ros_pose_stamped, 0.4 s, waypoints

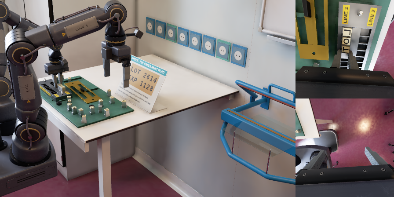R 294 -421 338, 0 0 -100, 0 -100 0, 110. L 392 305 48, 0 0 -100, -100 0 0, 17. Base. Camera -364 -1476 818, 55 73 -41, 80 -60 1
right_pose: {position: {x: 0.2944, y: -0.4209, z: 0.3377}, orientation: {x: -1.000, y: 0.000, z: 0.001, w: 0.001}}
right_gripper: {position: 0.1100}
left_pose: {position: {x: 0.3920, y: 0.3052, z: 0.0483}, orientation: {x: -0.705, y: 0.709, z: -0.001, w: 0.001}}
left_gripper: {position: 0.0170}
base: {forward: 0.0000, left: 0.0000, turn_left: 0.000}

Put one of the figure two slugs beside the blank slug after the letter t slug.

left_pose: {position: {x: 0.3921, y: 0.3055, z: 0.0477}, orientation: {x: -0.706, y: 0.709, z: -0.002, w: 0.002}}
left_gripper: {position: 0.0280}
